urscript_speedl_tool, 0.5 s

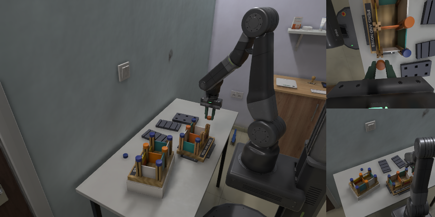R 270 596 1005, 1 100 1, -88 0 47, 26. Base. Camera 747, 0 47 88, 100 -1 0

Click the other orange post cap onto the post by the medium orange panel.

speedl(in_tool([0.183, -0.004, -0.007, 0.00, 0.00, 0.00]), a=5)
rq_move(252)
set_base([0.000, 0.000, 0.000])
